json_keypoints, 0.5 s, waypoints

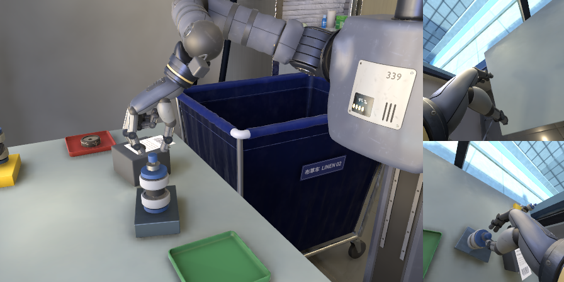R 524 -191 178, 0 0 -100, 92 -40 0, 27, tips 15 25 125, 24 68 126, 6 68 125, -10 40 66, -22 39 60. L 466 363 229, 0 0 -100, -100 0 0, 96, tips 15 12 123, 21 -106 124, 4 -106 125, -13 -107 122, -28 -104 102. Base. Camera 764 430 465, -48 -79 -39, -85 52 -1
{"right": {"points": [524.0, -190.3, 297.9, 502.3, -181.2, 177.9, 545.5, -200.2, 177.9], "thumb": [14.7, 25.5, 124.6], "index": [23.5, 67.6, 125.6], "middle": [6.5, 67.8, 125.1], "ring": [-9.9, 40.1, 66.0], "little": [-21.5, 38.9, 59.6]}, "left": {"points": [466.2, 362.6, 349.2, 408.2, 362.5, 229.2, 524.2, 362.6, 229.2], "thumb": [15.0, 12.0, 123.1], "index": [21.1, -105.7, 124.2], "middle": [4.0, -106.2, 125.3], "ring": [-12.6, -106.9, 121.5], "little": [-28.2, -104.4, 102.2]}, "base": [0.0, 0.0, 0.000]}

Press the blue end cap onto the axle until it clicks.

{"right": {"points": [525.0, -190.7, 288.8, 503.4, -181.7, 168.8, 546.4, -200.6, 168.8], "thumb": [15.1, 25.7, 124.1], "index": [23.5, 67.7, 124.9], "middle": [6.5, 67.5, 125.1], "ring": [-9.9, 40.1, 66.1], "little": [-21.1, 38.9, 60.1]}, "left": {"points": [466.2, 362.5, 349.0, 408.2, 362.5, 229.1, 524.2, 362.6, 229.0]}}
